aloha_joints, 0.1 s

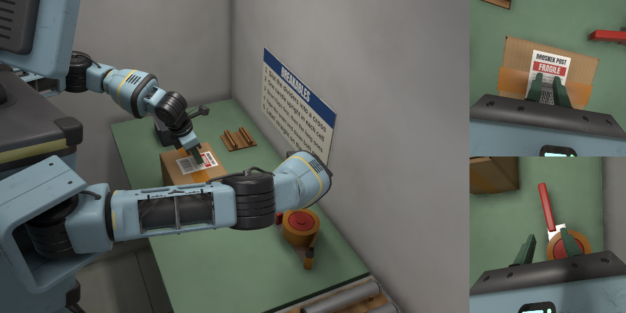R joints 105 38 -123 57 -39 54 -79, 602 -300 908, 10 46 -88, 97 -22 -1, 50. L joints 96 14 -97 84 68 -69 -127, 544 -1 935, 31 -12 -94, -37 -93 0, 22. Torso joints 491. Base. Camera -127 -828 1794, 55 55 -63, 71 -71 1
[1.677, 0.236, -1.687, 1.460, 1.181, -1.200, -2.209, 0.20, 1.831, 0.665, -2.152, 1.003, -0.686, 0.949, -1.378, 0.45, 0.491, 0.000, 0.000, 0.000]

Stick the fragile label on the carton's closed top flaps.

[1.702, 0.245, -1.669, 1.480, 1.201, -1.227, -2.210, 0.20, 1.831, 0.665, -2.152, 1.003, -0.686, 0.949, -1.378, 0.45, 0.491, 0.000, 0.000, 0.000]
